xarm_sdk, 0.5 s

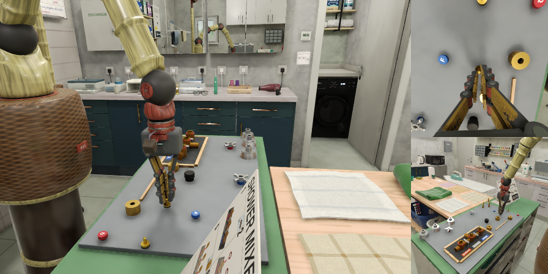R 583 -228 936, 1 0 -100, -100 -1 -1, 5. Base. Camera 777 -818 1307, -14 93 -33, 99 14 -2
arm.set_servo_cartesian([582.8, -228.4, 936.4, -179.5, -0.2, -89.7])
arm.set_gripper_position(34)
base.move(0.0, 0.0, 0.0)

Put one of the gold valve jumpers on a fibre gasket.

arm.set_servo_cartesian([572.1, -137.0, 977.0, -179.6, -0.1, -89.6])
arm.set_gripper_position(0)
base.move(0.1, 0.0, 0.0)
